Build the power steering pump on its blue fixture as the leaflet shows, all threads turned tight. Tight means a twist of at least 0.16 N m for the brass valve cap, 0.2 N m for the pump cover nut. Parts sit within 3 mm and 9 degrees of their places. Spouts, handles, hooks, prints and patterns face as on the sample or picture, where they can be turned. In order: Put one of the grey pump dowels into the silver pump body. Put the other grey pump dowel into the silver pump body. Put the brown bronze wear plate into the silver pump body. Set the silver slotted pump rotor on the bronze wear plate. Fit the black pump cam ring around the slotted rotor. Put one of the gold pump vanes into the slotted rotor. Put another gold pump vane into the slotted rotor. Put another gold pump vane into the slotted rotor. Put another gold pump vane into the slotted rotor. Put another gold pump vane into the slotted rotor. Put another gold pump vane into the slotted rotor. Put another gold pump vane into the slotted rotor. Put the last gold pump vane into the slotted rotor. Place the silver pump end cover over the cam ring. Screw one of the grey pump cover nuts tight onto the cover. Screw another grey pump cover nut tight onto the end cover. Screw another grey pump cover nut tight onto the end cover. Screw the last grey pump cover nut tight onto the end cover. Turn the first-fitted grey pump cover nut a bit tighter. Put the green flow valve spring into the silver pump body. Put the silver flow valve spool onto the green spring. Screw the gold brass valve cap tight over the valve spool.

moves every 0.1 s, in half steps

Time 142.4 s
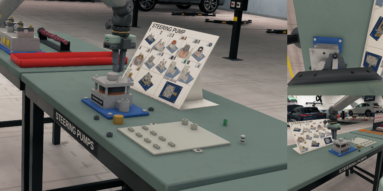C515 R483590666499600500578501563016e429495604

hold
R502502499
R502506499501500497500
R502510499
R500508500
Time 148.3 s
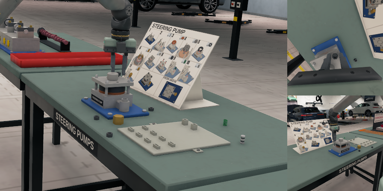C515 R484593666501600500596499528028e427495607

R500502500500388500500
R500500500500388500500
R500500500500388500500
R500500500500388500500
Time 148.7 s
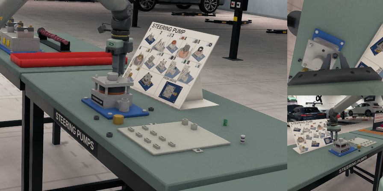C515 R484593666500600500540500592028e432497602

R500500500500388500500
R500500500499414498500
R500500500499460498500
R500500500500490500472
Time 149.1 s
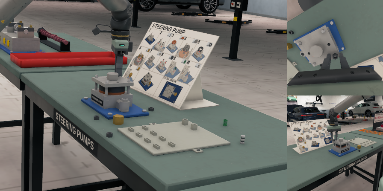C515 R484593666501600500480500598028e435498598

hold
hold
hold
R500502500500526500500
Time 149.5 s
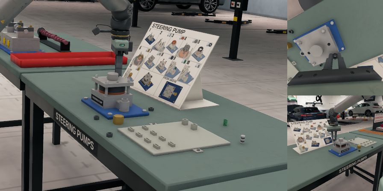C515 R484593666501600500482500598016e436499598

R500502500501572502500
R500502500501604502500
R500502500500612500500
R500502500502612499500
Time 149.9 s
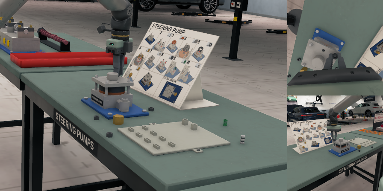C515 R484593666501600500547500588016e432497602

R500502500502612499500
R500502500502612499500
R500502500502614499500
R500502500502614499500
